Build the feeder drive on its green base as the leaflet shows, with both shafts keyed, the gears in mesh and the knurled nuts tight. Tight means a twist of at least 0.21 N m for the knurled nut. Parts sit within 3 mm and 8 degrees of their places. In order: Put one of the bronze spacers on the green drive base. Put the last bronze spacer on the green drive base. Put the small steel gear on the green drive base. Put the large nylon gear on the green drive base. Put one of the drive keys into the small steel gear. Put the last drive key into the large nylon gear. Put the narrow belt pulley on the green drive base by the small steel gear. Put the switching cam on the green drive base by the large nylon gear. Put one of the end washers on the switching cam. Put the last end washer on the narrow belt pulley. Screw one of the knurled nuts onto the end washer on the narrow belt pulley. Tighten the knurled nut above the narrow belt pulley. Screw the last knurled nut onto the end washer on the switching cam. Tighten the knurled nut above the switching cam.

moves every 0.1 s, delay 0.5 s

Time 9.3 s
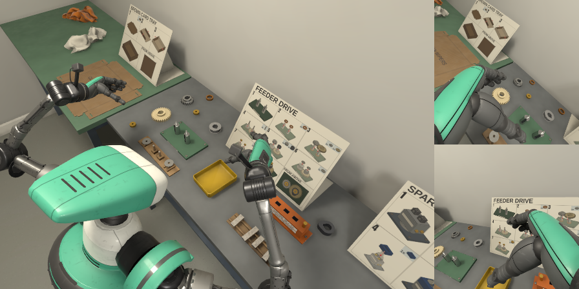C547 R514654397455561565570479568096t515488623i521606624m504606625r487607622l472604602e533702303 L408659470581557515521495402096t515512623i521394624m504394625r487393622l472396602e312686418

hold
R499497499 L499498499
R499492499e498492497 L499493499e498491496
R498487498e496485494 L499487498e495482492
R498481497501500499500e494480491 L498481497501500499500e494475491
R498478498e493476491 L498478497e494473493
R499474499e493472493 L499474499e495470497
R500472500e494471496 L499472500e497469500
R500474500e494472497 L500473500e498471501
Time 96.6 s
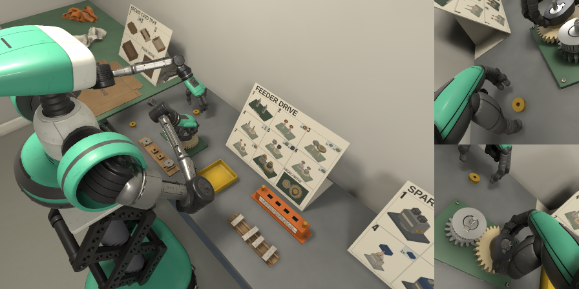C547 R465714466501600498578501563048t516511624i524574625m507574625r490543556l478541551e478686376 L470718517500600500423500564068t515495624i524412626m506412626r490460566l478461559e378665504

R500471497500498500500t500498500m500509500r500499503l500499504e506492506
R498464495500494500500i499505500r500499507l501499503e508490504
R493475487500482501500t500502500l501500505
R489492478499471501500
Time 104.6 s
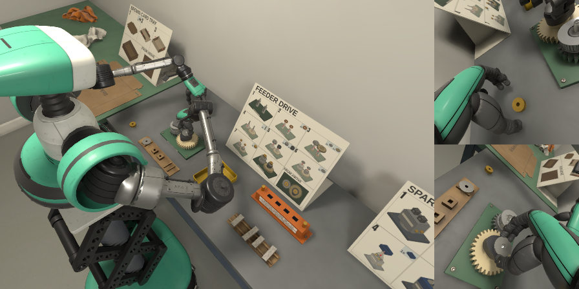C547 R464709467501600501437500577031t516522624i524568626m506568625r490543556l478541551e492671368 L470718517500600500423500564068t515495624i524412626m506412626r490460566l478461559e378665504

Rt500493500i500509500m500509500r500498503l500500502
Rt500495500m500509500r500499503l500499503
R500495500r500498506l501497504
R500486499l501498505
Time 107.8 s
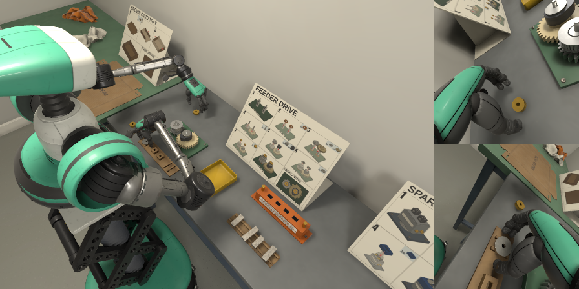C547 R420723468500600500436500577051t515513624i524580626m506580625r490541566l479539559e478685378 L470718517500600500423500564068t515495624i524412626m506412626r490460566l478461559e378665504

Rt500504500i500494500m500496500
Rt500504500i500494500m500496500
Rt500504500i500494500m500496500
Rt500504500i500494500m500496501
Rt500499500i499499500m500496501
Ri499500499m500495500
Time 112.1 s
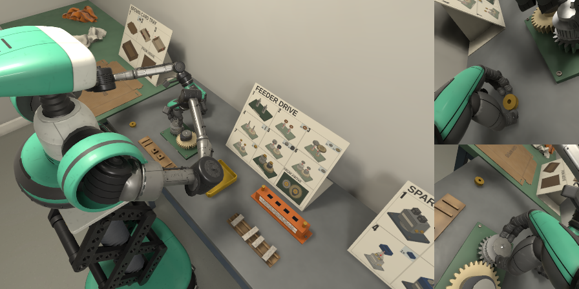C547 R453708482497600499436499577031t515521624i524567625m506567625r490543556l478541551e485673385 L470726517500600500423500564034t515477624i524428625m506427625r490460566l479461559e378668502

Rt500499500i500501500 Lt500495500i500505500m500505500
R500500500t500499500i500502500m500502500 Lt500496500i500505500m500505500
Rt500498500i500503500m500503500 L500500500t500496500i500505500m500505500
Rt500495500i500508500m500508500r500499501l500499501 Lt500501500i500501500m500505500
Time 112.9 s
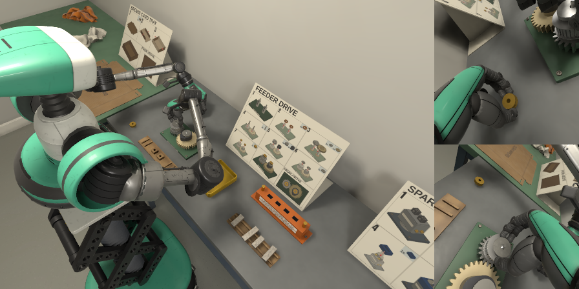C547 R453708482497600499436499577035t515519625i524569626m506568625r490543556l478541551e485673385 L470726517500600500423500564025t515474625i524433626m506433625r490460566l479461560e378668502

R509475494502500498500r500500502l500500502 Lt502480494i498511497m500509497r500500497
R520472488505500497500r500500502 Lt502480494m500510496r500500497l501499498
R535479480508500495500r500500502l500500502 L500498500i498512497r500500497l500500498
R545489475509500493500r500500502l500500502 L500496500t502479493r500500497l500500498
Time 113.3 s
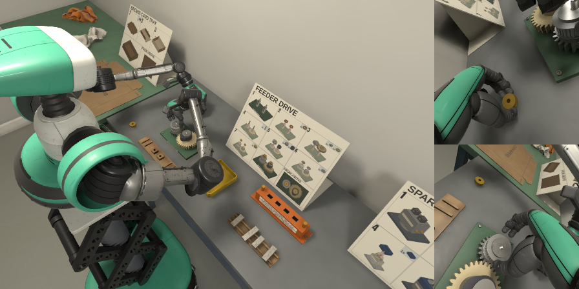C547 R453708482497600498436500577053t514513625i524581626m506581625r490540561l479539554e485673385 L470726517500600500423500564022t515472624i524435625m506435625r490460565l479461559e378668502

R550495472510500492500r500500502 L500489499t502478493l500500498
R550496472511500492500l500500502 L500482498i498512496m499511496r500499497l500499498e495492505
R550497472511500492500l501500501 L499472492t503477492l500499498e491489507
R549497472510500492500 L498465483t504476492i498513496l500499498
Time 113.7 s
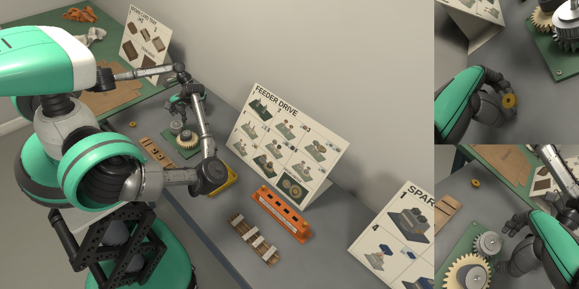C547 R458698479501600504436498577052t514513625i524580626m506580625r490540564l478539557e489670382 L470726517500600500423500564021t515472624i524435625m506435625r490460561l479460556e378668502

R545496475509500493500 L494467468r499499499
R539497478508500494500 L488473456t504474491i497513496m500512495l500499499
R529498484506500495500 L478480452t504473490i497514495r500498499
R519499489504500496500 L469485454
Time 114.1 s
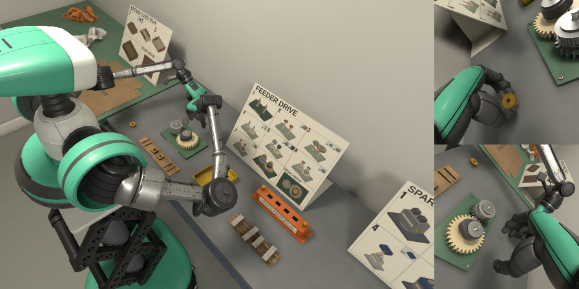C547 R480695467513597519436493576052t514513625i524580626m506580625r490540566l478539559e494669364 L470721516500600500423500564021t514472624i524435625m506435625r490460558l479460553e377666503

R509499495 L466489459
L470491464
L478493472e479493502
L485495481
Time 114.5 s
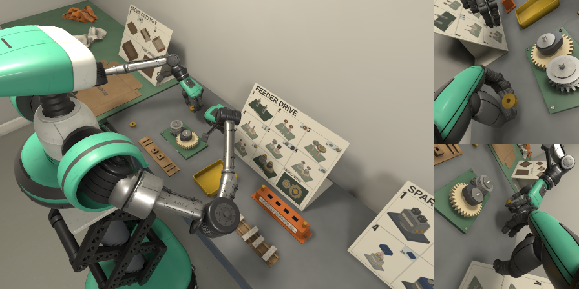C547 R499694457522592532435490575052t514513625i524580626m506580625r490540566l479539559e495667347 L467708502500600501423500564021t515472624i524435625m506436625r490459557l478458551e370664506

L493498491
hold
hold
hold
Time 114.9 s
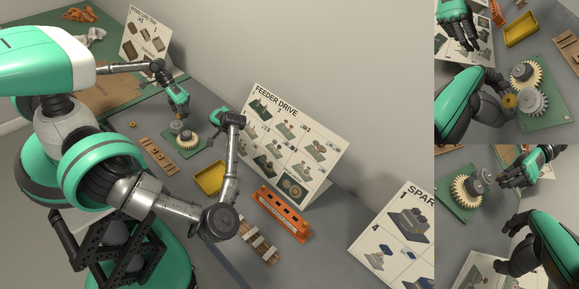C547 R502693456525591534435489575052t514513625i524580626m506580625r490540566l479539559e495667342 L454703485501600501423500564021t515471624i524435625m506435625r490457556l478458551e355663507

L499503501498500501500
L499507502497501502500
L500508502
L500507501
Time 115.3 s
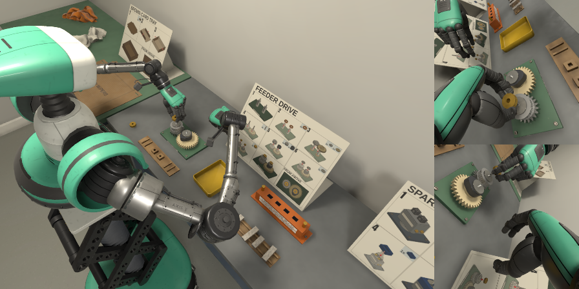C547 R502693456525591534435490575052t514513625i524580626m506580625r490540566l479539559e495667343 L451702482500600500423500564021t515471624i524435625m506435625r490457556l478458551e352661507

L500506500
L500505500
L500503500500504500500
L500502500500511500500
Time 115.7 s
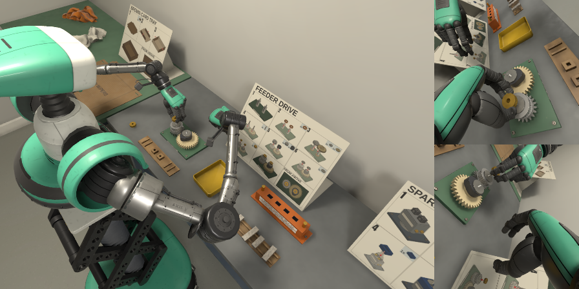C547 R502693456525591534435490575052t514513625i524580626m506580625r490540566l479539559e495667343 L451704482498600497424500564021t515471624i524435625m506435625r490457556l478458551e352662507

L500500500500522499500
L500500501500531499500
L500500501500536500500
L500500500501538500500
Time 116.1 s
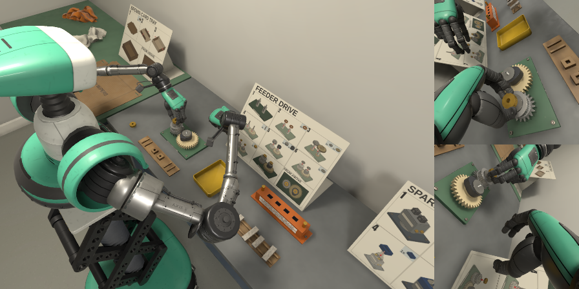C547 R502693456525591534435490575052t514513625i524580626m506580625r490540566l479539559e495667343 L451707482498600497424500565021t515471624i524435625m506435625r490457556l478458551e352663507

L500500500501538500500
R500499500 L500500501500537500500
L500500501500529501500e528495497
L499500501500520501500
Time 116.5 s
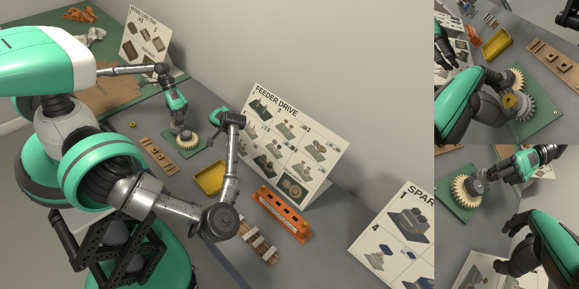C547 R502693456525591534435490575052t514513625i524580626m506580625r490540566l479539559e495667343 L451707482498600497452501587021t516471624i524435625m506435625r490457556l478458551e359664506

L499500501500511500500
hold
Lt502474491i498516495
hold
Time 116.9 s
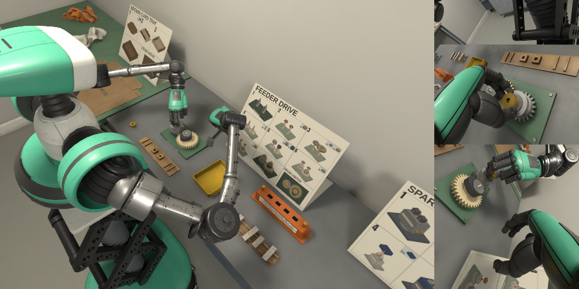C547 R502693455525591534435490575052t514513625i524580626m506580625r490540566l479539559e495667343 L451707482498600498504502600021t516471624i524435625m506435625r490457556l478458551e374665505

L499500500t501480493i498512496m500510496
L498500496501499499500t501493498i499504499m500504499
L497500492t501500500i500499500m500499500
L497499488501499498500t501500500i500498500m500498500
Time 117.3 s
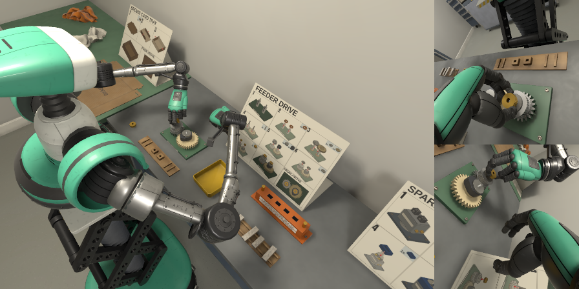C547 R502693455525591534435490575052t514513625i524580626m506580625r490540566l479539559e495667343 L451707482497600498518502598021t515471624i524435625m506435625r490457556l478458551e379664504

L498499486501499498500t502498499i500496500m500497500
L503500487t502496499i500496500m500497500
L507500487t502495499i500494500m500494500r500501501l500501501
L507500485t500495499i500493500m500492500r500503503l500500503
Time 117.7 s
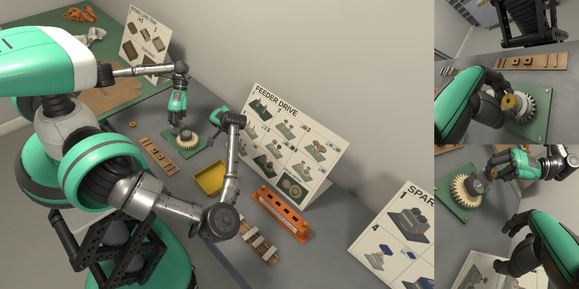C547 R502693456525591534435490575052t514513625i524580626m506580625r490540566l479539559e495667343 L451707482498600499517501598023t514474624i524436625m506436625r490457556l478458551e378664504

L504500483r500502506l500501504
L499500483t501489499l501503504
L493500484t504487499r500500503l501502504
L488500488t507487499r500500502l501501504
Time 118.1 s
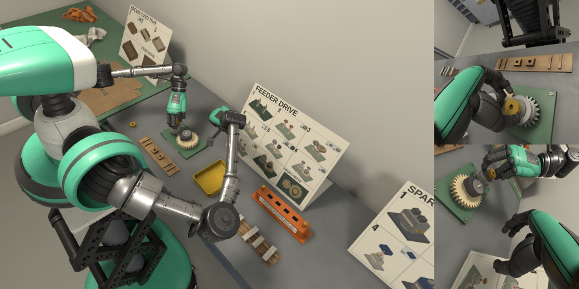C547 R502693456525591534435490575052t514513625i524580626m506580625r490540566l479539559e495667343 L451707478500600501517499599039t516486625i524431625m506432625r490457556l478458551e377664504

L486500494t508490499r500500502
L486500502t507496500m501500500r500500502
L488500506t504500500r500500502l500500501
L492500510t499505501r500500502
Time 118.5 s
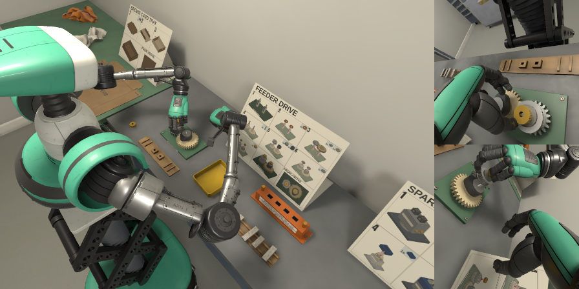C547 R503694456525591534435490575052t514513625i524580626m506580625r490540566l479539559e495667343 L453707472500600500517500598046t510487624i524425625m506425625r490460562l478461556e379665503

L496500512t497507501
L501500513t497507501
L507500513t496510501
L512500510t495511501
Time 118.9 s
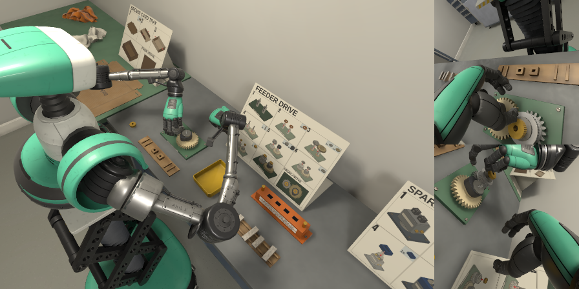C547 R502693455525591534435490575052t514513625i524580626m506580625r490540566l479539559e495667343 L447707471500600500517500599034t518474623i524425625m506425625r490460564l479461559e375666504

L515500505t493511501
L516500499t490509501
L515500493t489503500
L511499488t491497500e509498498
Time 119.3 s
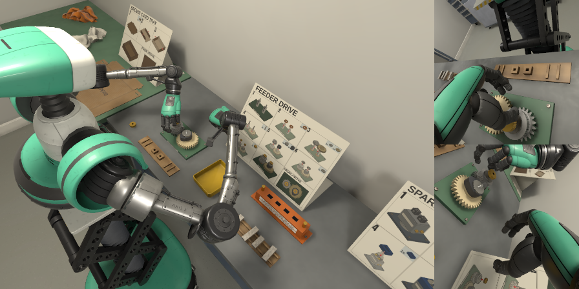C547 R502693455525591534435490575052t514513625i524580626m506580625r490540566l479539559e495667343 L446707475500600500517500599034t520474623i524425625m507425625r490460566l479461560e372665505

L505499485t495494499
L498499486t499493500
R499500500 L493500488t502493500
L490500492t505493500
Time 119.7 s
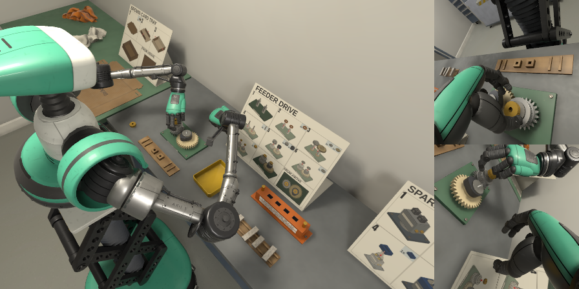C547 R502693456525591534435490575052t514513625i524580626m506580625r490540566l479539559e495667343 L451707478500600500516500599050t516490625i524425625m507425625r490460566l479461560e376665504

L487500495t507493500
L486500501t509495500
L487501506t510499501
L490501512t509502501
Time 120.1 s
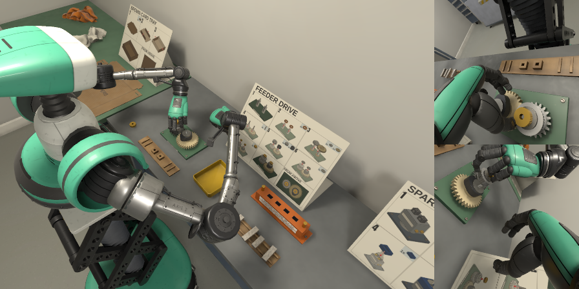C547 R502693455525591534435490575052t514513625i524580626m506580625r490540566l479539559e495667343 L453707472500600500517500599047t507487624i524425625m507425625r490460566l479461560e379665503

L495501515t507505501
L501501515t503506501
L506500513t500508501
L511500509t498508501
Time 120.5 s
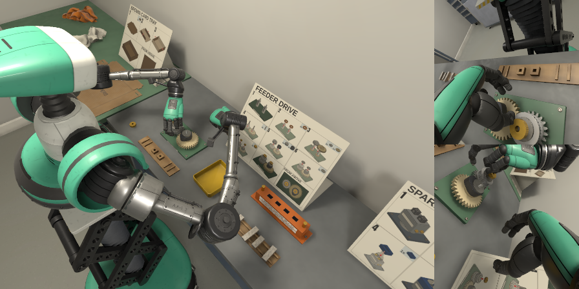C547 R502693455525591534435489575052t514513625i524580626m506580625r490540566l479539559e495667343 L448707470500600500517500599036t510476623i524425625m507425625r490460566l479461560e375666504

L514500505t495508500
L515500500t493507500
L515499495t491504500
L511499489t490499500
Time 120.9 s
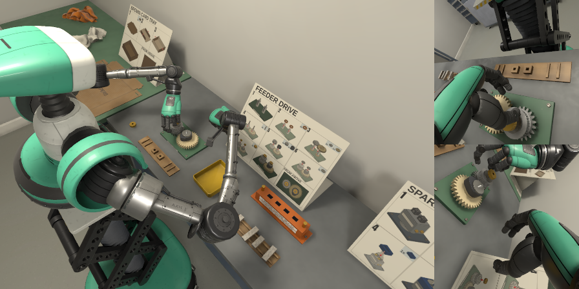C547 R502693456525591534435490575052t514513625i524580626m506580625r490540566l479539559e495667343 L446707476500600500517500599037t521477624i524425625m507425625r490460566l479461560e372665505

L506499485t489493500
L499500484t491489499
L493500485t496486499
L489500490t502487499
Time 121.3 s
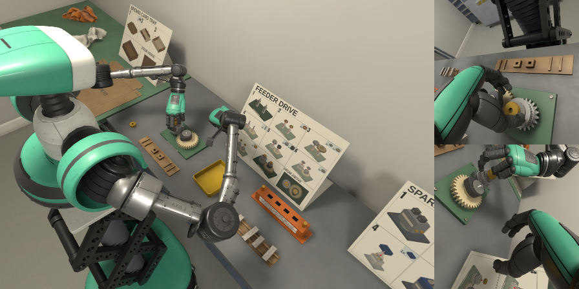C547 R502693456525591534435490575052t514513625i524580626m506580625r490540566l479539559e495667343 L451707477500600500516500599049t523489624i524425625m507425625r490460566l479461560e376665504

L487500495t506489500
L486500502t507494500
L487501506t506498501
L491501510t505502501
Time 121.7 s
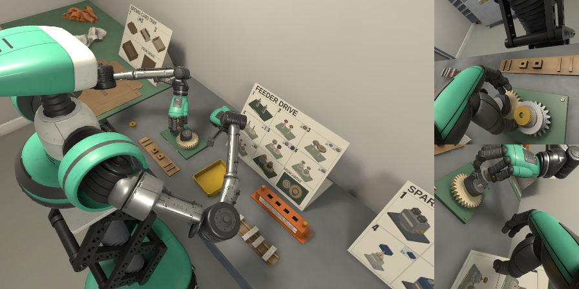C547 R503694456525591534435490575052t514513625i524580626m506580625r490540566l479539559e495667343 L453707472500600500517500599049t508489624i524425625m507425625r490460566l479461560e379666503

L496500513t504505501
L502500514t502507501
L507500513t500510501
L512500510t497512502e509495500
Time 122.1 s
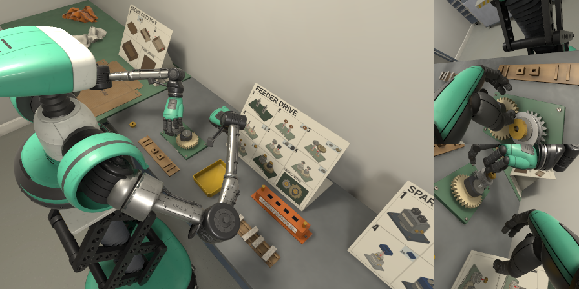C547 R502693455525591534435490575052t514513625i524580626m506580625r490540566l479539559e495667343 L448707471500600500517500599034t512474623i524425625m507425625r490460566l479461560e375666504

L515500506t494512501
L516500500t491510501
L515500493t490505500
L510499488t489499499
